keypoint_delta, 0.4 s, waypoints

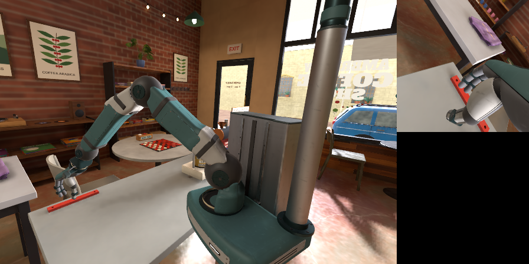R -533 448 665, 0 100 0, -96 0 28, 49, tips 15 15 124, 21 79 126, 4 79 125. Base. Camera 550, 1 22 97, 100 -4 0

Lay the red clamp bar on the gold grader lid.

R458514585493499495506499505t500500500i500500500m500500500 B500500500
